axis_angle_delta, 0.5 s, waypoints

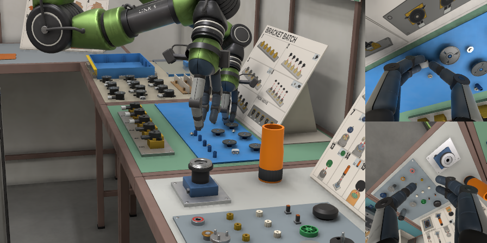R 333 -441 993, 0 0 -100, 55 84 0, 38, tips 0 -28 145, 12 27 147, -12 27 147. L 572 115 821, -1 1 -100, -52 -86 0, 10, tips 0 14 144, 12 -11 145, -12 -17 146. Base. Camera 13 -1514 1311, 24 93 -28, 97 -25 2

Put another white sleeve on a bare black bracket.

right position: 0.1 0.0 0.0; gripper: 3.8; thumb: 0.0 0.0 0.0; index: 0.0 0.0 0.0; middle: 0.0 0.0 0.0
left position: -1.2 0.9 3.6; rotation: -0.97 -0.23 0.01 0.6; gripper: 0.0; thumb: 0.0 -0.5 -0.2; index: 0.0 0.0 0.0; middle: 0.0 0.8 -0.2
base: 0.0 0.0 0.0
